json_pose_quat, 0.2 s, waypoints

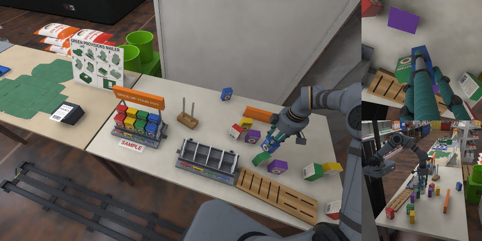R 553 34 134, 1 -1 -100, 98 -18 1, 42. Base. Camera 2 207 818, 50 31 -81, 52 -85 0
{"arm": {"position": [0.553, 0.034, 0.134], "rotation": [0.006, 0.769, 0.639, 0.002], "gripper": 0.042}, "base": [0.000, 0.000, 0.000]}

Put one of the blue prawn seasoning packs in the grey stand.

{"arm": {"position": [0.524, 0.056, 0.171], "rotation": [0.014, 0.726, 0.688, -0.008], "gripper": 0.038}}
